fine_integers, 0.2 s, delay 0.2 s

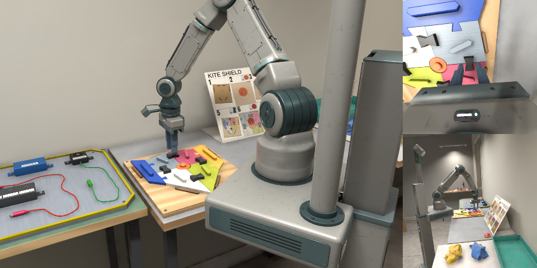R 502 -112 62, 0 0 -100, 86 -50 0, 30. Base. Camera -198 815 569, 49 -79 -37, -85 -52 -1
50236,-11224,6182,27209,15643,34,3000,0,0,0

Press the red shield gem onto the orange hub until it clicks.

49076,-13322,7687,27551,15033,26,7000,-1,0,4
